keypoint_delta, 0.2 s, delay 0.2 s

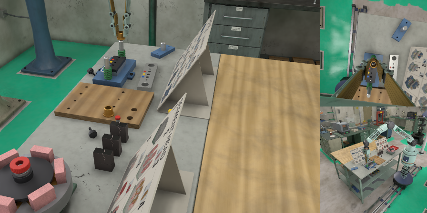R -158 493 1315, 0 100 0, 97 0 -23, 28. Base. Camera 1515, 1 56 83, 100 -2 0

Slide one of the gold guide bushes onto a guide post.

R500508500510500497490500502 B500500500
